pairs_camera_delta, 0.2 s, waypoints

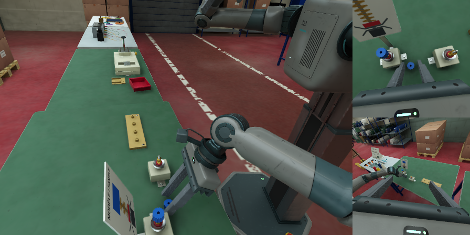R 151 -389 672, -49 81 -33, -69 -13 72, 128. L -20 223 525, -53 76 38, -18 -54 82, 44. Camera 496, 6 -84 -54

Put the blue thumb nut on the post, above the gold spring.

R: position x=+0 y=+0 z=+0 rotation rx=+0.0 ry=+0.0 rz=+0.0 | L: position x=+0 y=+3 z=+0 rotation rx=+0.0 ry=-0.1 rz=-0.2 grip=+1
